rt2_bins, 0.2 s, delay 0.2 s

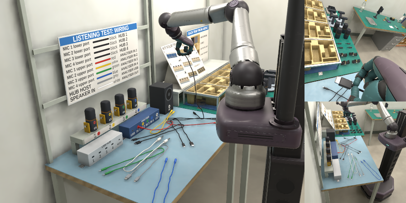R 372 -486 369, 9 -15 -98, -86 -52 0, 0, tips 18 38 106, 19 52 107, 6 45 63, -10 42 56, -22 42 50. Base. Camera 87 1109 729, 27 -90 -35, -96 -27 -4

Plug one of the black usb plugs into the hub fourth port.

0 135 171 125 128 128 137 255 128 128 128 128 128 128 128 128 128 128 128 128 128 128 128 128 128 128
